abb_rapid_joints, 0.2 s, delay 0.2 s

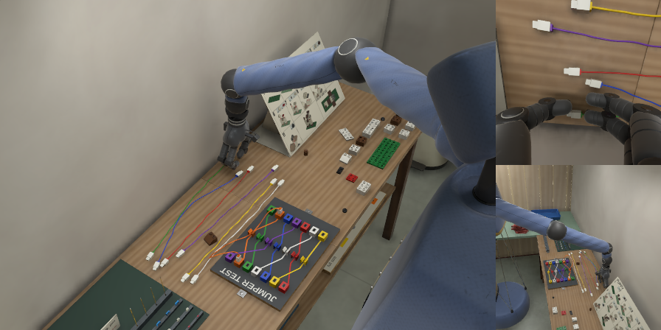R joints 82 28 -120 49 -57 14 19, 969 -404 34, 4 0 -100, -16 99 0, 20, tips 0 -22 158, 15 21 160, -15 21 160. Torso joints 844. Base. Camera -80 654 1445, 49 -52 -69, -73 -68 -1
MoveAbsJ [81.7,27.9,-119.6,49.4,-56.7,13.9,19.0], vmax, fine, tool0;
g_MoveTo 19.7;
Set_thumb [0.0,-21.6,158.5];
Set_index [15.2,20.7,160.1];
Set_middle [-15.2,20.5,159.9];
Set_torso [844.2];
Set_base [0.0,0.0,0.0];

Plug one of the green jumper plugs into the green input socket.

MoveAbsJ [80.8,25.3,-119.8,41.3,-54.9,16.7,15.4], vmax, fine, tool0;
g_MoveTo 19.3;
Set_thumb [0.0,-21.4,158.5];
Set_index [15.2,20.4,160.2];
Set_middle [-15.2,20.3,160.0];
Set_base [-0.1,0.0,0.0];
